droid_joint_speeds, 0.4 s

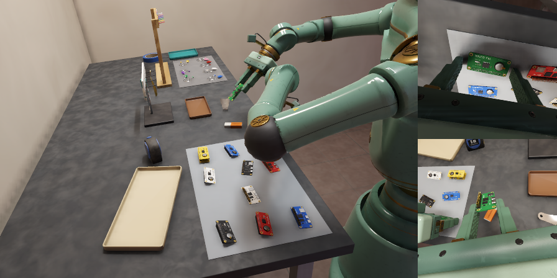R joints 87 32 -78 111 -140 60 13, 563 18 136, 46 63 -62, 81 -59 0, 30. L joints 81 35 -84 122 100 -129 -18, 463 148 15, 28 18 -94, -55 84 0, 79. Torso joints 227. Camera 197 895 537, 43 -73 -53, -89 -45 -9

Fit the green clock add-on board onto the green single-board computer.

[0.00, 0.00, 0.00, 0.00, 0.00, 0.00, 0.00, 0.82, 0.00, 0.00, 0.00, 0.00, 0.01, 0.00, 0.00, 0.73, 0.000]
